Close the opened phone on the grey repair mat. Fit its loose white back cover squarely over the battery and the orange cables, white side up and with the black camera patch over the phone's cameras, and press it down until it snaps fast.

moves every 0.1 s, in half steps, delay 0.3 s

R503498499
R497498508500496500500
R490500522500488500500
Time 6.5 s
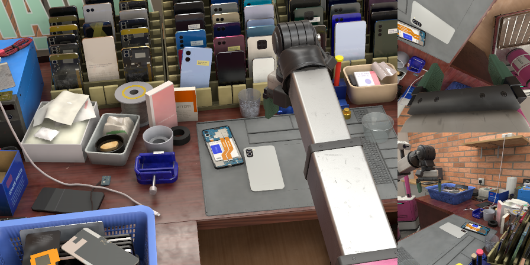C537 R532703527500600501575500434094e536662504

R480508540500478500500
R477520552500470500500
R475534555500466500500
R475546551499464502500
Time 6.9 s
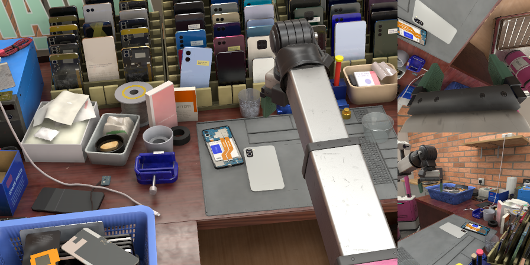C537 R530704532500600501580500440094e534663508

R477558545499462502500
R481566538500462500500
R486570531502462501500
R488572525502462501500
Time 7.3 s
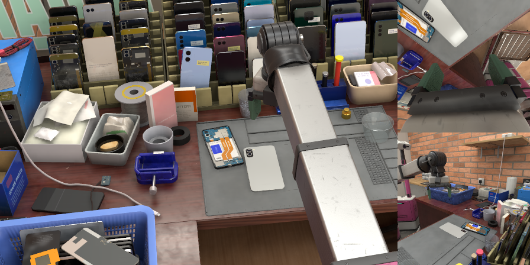C537 R525714543500600500593500462094e529671519

R490574522500462500500
R492572519500462500500
R494568515500468500500
R496558509500478500500
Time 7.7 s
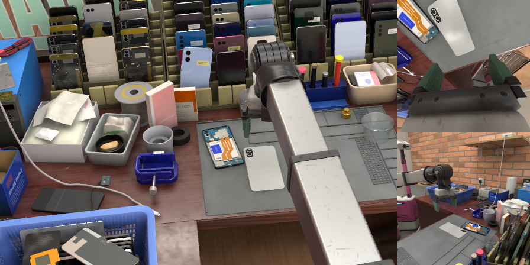C537 R522729549500600500599500489094e526685524

R498548506500488500500
R499534504
R501520503
hold
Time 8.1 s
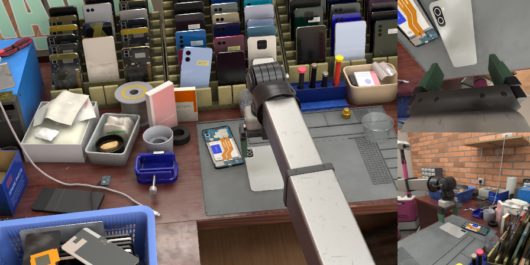C537 R521742551500600500600500506094e525696527

hold
hold
hold
hold
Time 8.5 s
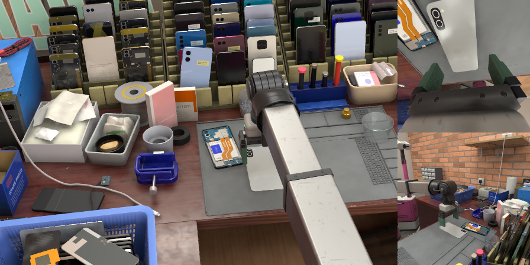C537 R520745552500600500600500507094e525699527

R503494499
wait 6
R498508506
R494520513
R493530514
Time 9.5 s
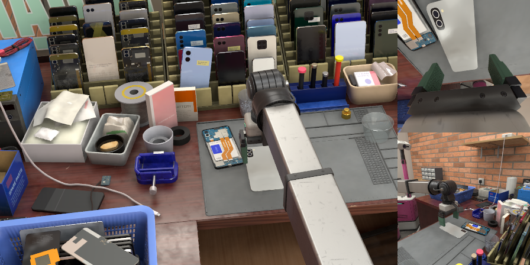C537 R521745552500600500600500507094e525699527

R495530511
R497528508
R499524504
R502522501
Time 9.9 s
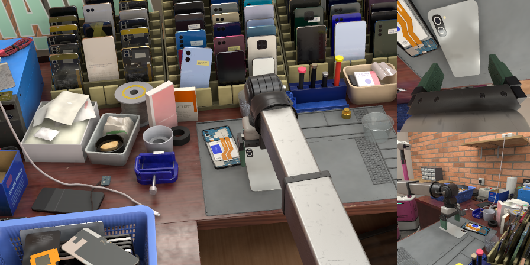C537 R519750554500600500600500507094e524704530

R503520499
R501516498
R501510498
hold
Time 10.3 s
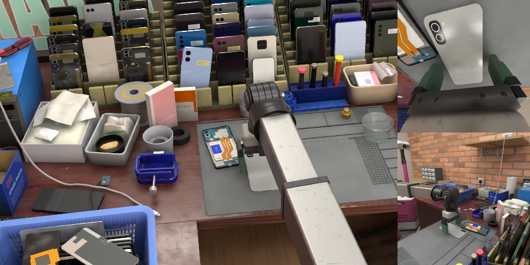C537 R519756555500600500600500507094e524709530

hold
hold
R502498501499498502475
hold
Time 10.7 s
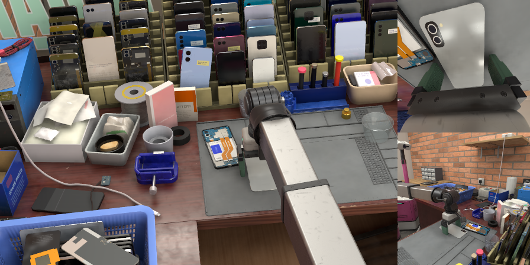C537 R519757555500600500600500507094e523710530

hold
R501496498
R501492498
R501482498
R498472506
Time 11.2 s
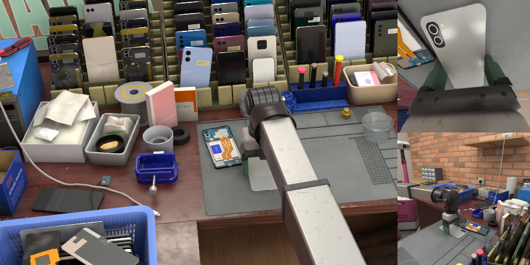C537 R519758555500600500600500507078e524710531

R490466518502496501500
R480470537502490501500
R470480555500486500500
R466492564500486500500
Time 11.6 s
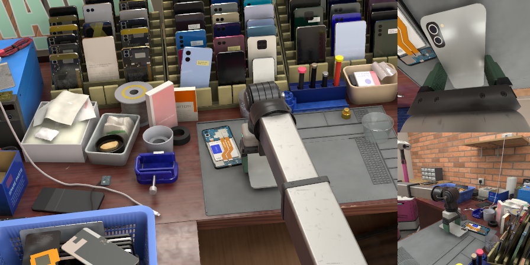C537 R518753556500600500600500508078e523706532

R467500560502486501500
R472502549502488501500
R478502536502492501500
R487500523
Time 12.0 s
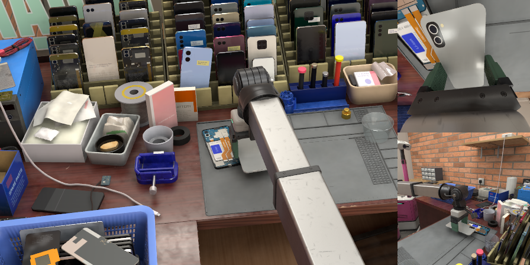C537 R512751568499600500598500518079e517704544

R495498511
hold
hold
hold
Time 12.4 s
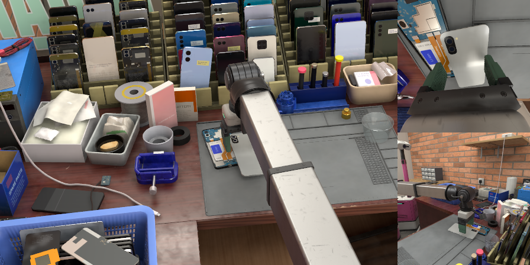C537 R508752574499600501598501522079e514705549

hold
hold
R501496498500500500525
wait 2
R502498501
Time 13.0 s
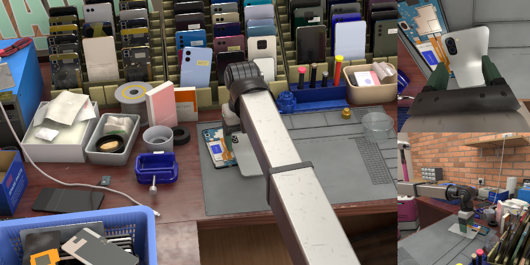C537 R508752574499600501598501521069e514705549

hold
R507498493499502504500
R514498483499504509500
R519500476500504510500
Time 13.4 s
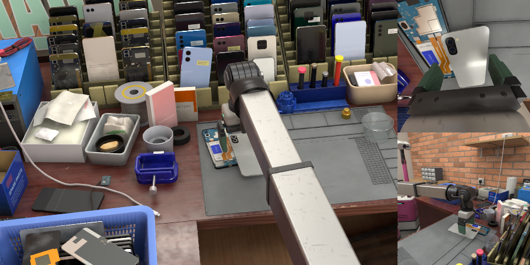C537 R508752574499600501598501521094e514705549

R516502480500502510500
R512506486
R506514495
R502516497
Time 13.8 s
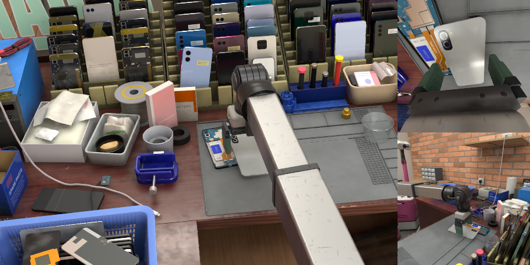C537 R511753570493600501598507519094e519706545

R501512498
R501506498
hold
hold
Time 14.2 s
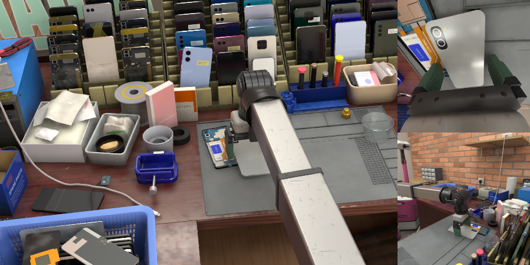C537 R511756569492600501598508519094e520708544

R503496499500502500475
hold
hold
hold
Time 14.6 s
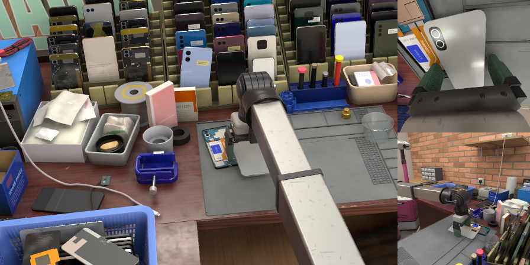C537 R511756569492600501598507519094e520709544

hold
R500492500
R500482500
R497474505499498497500
R490470515500496493500
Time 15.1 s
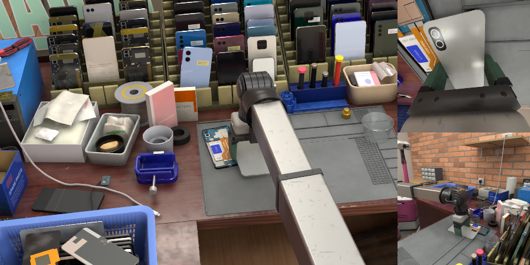C537 R512756569492600501598507518078e520709544

R484478523501496491500
R481492524501498491500
R487502515500498493500
hold
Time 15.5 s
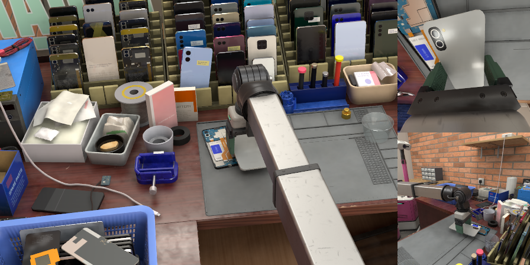C537 R510751572496600501598504520078e517704547

hold
R503496499
hold
hold
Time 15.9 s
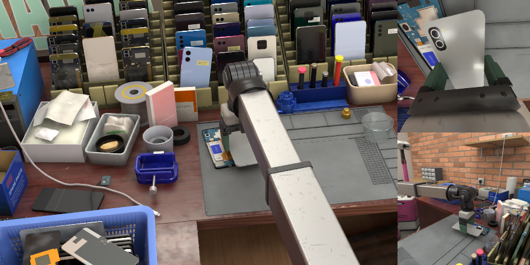C537 R508752574500600501598500521078e514705549

hold
R488498504
R473498508
R458500512
R452502513
R455504513500500500500
R466504511
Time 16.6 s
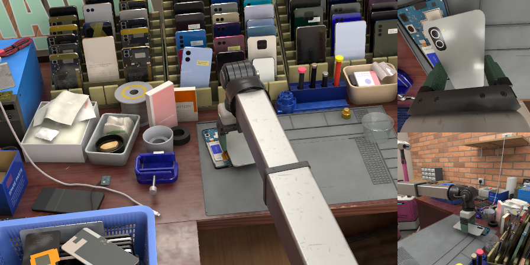C537 R504752575500600501598500521078e509705551

R479504505
R489504502
hold
hold
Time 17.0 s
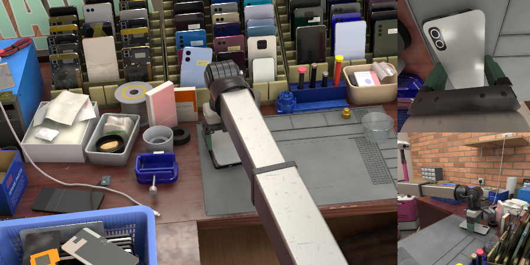C537 R496754578500600501598500521078e502707554

hold
R500500500
R500504500
R501506498
R501508498
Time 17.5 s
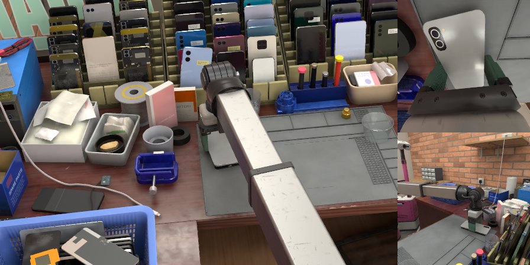C537 R495754578500600501598500521078e502707554

R501510498
R500514500
R502518501500500500500
R502522501
